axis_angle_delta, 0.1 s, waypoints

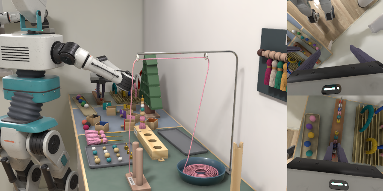R 457 -186 41, 37 26 -89, 58 -82 0, 17. L 420 180 289, 0 0 -100, 0 100 0, 128. Base. Camera -1427 -1182 548, 91 34 -23, 35 -94 0

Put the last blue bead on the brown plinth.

right position: 0.0 0.0 -0.6; rotation: -0.09 0.42 -0.90 0.6; gripper: 2.7
left position: 0.0 0.1 0.0
base: 0.1 0.0 0.0
